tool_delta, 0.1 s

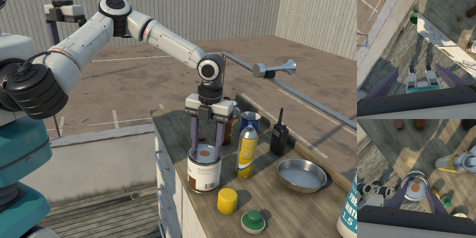R 84 471 684, -1 100 0, 89 1 -46, 64. L -367 245 918, 0 100 0, 88 0 -47, 128. Camera 609, 0 47 88, 100 0 0

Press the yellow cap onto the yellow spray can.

R485522469499501488512 L499499499500500500500
